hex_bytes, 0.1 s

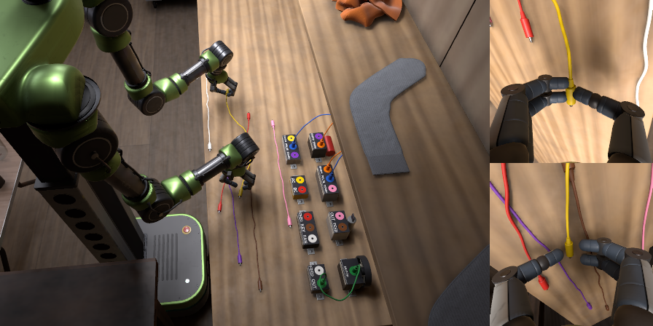R -18 1251 755, 23 97 -9, 95 -25 -17, 21, tips 0 -19 129, 12 18 131, -12 19 130. L -76 1235 1215, 37 93 -3, -90 37 22, 4, tips 0 10 125, 12 -11 129, -12 -11 130. Base. Camera 1284, 0 82 57, 100 0 0

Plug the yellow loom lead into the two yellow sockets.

7FC8017FC7F380C804D52800800800800800800800800800800800800800800800FFF800800800800800800800800800800800800
